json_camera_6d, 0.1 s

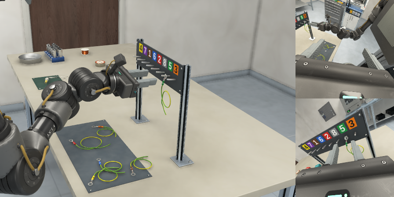R 2 -63 1121, 80 -12 58, 54 58 -61, 36. L -424 -300 1150, 54 63 -56, -80 17 -58, 110. Camera 666, 3 -92 -40
{"right": {"position": [0.002, -0.063, 1.121], "rotation": [0.263, -0.806, -0.530, 0.536, 0.579, -0.615], "gripper": 0.036}, "left": {"position": [-0.424, -0.300, 1.150], "rotation": [0.267, -0.758, -0.595, -0.798, 0.172, -0.578], "gripper": 0.110}}

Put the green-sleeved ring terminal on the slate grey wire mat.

{"right": {"position": [0.002, -0.060, 1.126], "rotation": [0.246, -0.795, -0.555, 0.518, 0.592, -0.618], "gripper": 0.016}, "left": {"position": [-0.425, -0.301, 1.151], "rotation": [0.267, -0.759, -0.594, -0.798, 0.172, -0.578], "gripper": 0.110}}
